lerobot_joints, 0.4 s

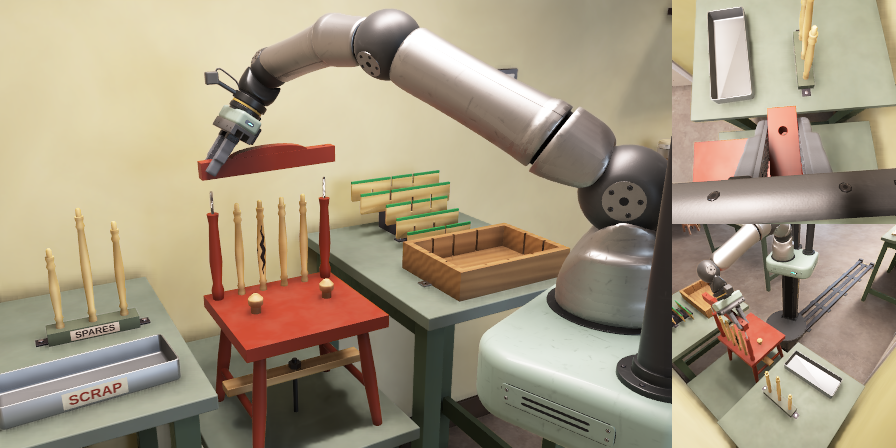R joints -16 58 -40 54 71 77 85, 768 108 320, 21 55 -81, 94 -34 1, 24. Torso joints 587. Base. Camera -215 820 585, 65 -70 -30, -74 -68 -1
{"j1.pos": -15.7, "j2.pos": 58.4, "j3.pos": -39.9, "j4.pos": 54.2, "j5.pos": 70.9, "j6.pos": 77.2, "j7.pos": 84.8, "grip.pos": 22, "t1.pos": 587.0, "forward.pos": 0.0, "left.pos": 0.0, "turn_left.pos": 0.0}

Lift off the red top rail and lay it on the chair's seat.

{"j1.pos": -15.9, "j2.pos": 59.0, "j3.pos": -39.7, "j4.pos": 54.5, "j5.pos": 70.7, "j6.pos": 76.6, "j7.pos": 84.7, "grip.pos": 0, "t1.pos": 586.1, "forward.pos": 0.2, "left.pos": -0.1, "turn_left.pos": 0.0}
